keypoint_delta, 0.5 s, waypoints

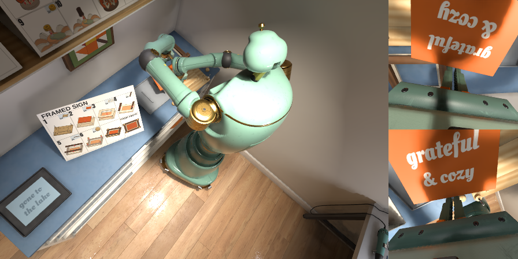R 158 1120 718, 0 100 1, 83 0 55, 6. L 80 1119 842, 1 100 0, -83 1 -56, 7. Base. Camera 1986, 23 90 37, 97 -24 0

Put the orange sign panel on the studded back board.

R500499502494500501502500506 L503501499497500493504501498 B496502482
